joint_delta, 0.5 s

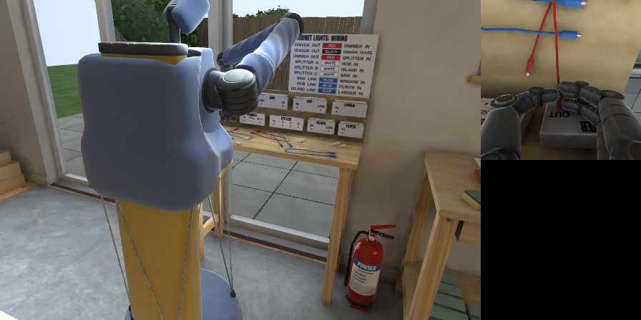R joints 115 8 -117 100 -64 16 94, 739 96 896, 9 0 -100, 6 100 0, 0, tips 0 -14 159, 15 5 161, -15 12 161. Torso joints 580. Camera -963 -661 1377, 86 34 -37, 38 -93 1

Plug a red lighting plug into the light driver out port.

R499500500500500500500522t500489500i500518498m500511498
